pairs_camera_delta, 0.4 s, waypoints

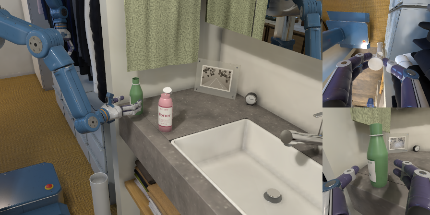R -130 -26 1318, 59 -36 73, 81 27 -52, 79, tips 0 -49 145, 12 48 146, -12 48 146. L -548 -292 1791, 4 97 23, 89 -14 44, 22, tips 0 21 145, 12 -17 146, -12 -21 147. Camera 1495, 0 -89 -45

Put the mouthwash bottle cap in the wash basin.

R: position x=-95 y=+21 z=+9 rotation rx=-1.1 ry=-5.8 rz=-2.9 grip=+1 thumb thumb_x=+0 thumb_y=+0 thumb_z=+0 index index_x=+0 index_y=+0 index_z=+0 middle middle_x=+0 middle_y=+0 middle_z=+0 | L: position x=+17 y=+54 z=-42 rotation rx=-19.7 ry=+17.6 rz=-0.8 grip=-14 thumb thumb_x=+0 thumb_y=-29 thumb_z=-14 index index_x=+0 index_y=+19 index_z=-7 middle middle_x=+0 middle_y=+27 middle_z=-12
